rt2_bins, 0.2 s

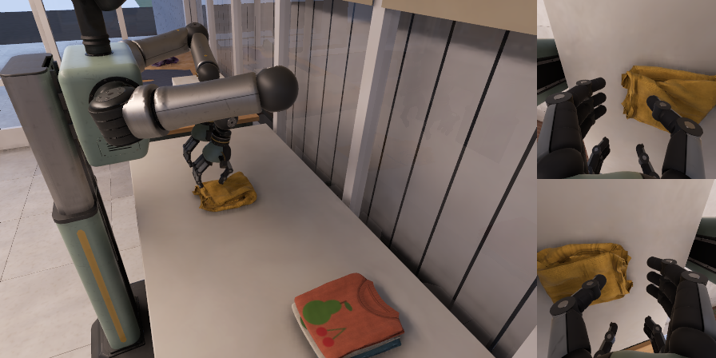R 296 -72 126, -27 8 -96, -96 0 27, 59, tips 0 -39 145, 23 37 146, 0 38 147, -23 37 146. L 296 66 127, -27 -7 -96, 96 -2 -27, 59, tips 0 39 145, 23 -38 147, 0 -38 146, -23 -38 146. Base. Camera 81 -1010 754, 35 76 -55, 91 -41 1

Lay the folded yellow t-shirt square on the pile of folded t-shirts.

0 150 123 131 126 125 128 134 128 128 128 128 128 128 128 128 128 128 128 128 149 131 131 130 126 128 133 128 128 128 128 128 128 128 128 128 128 128 128 128 128 128
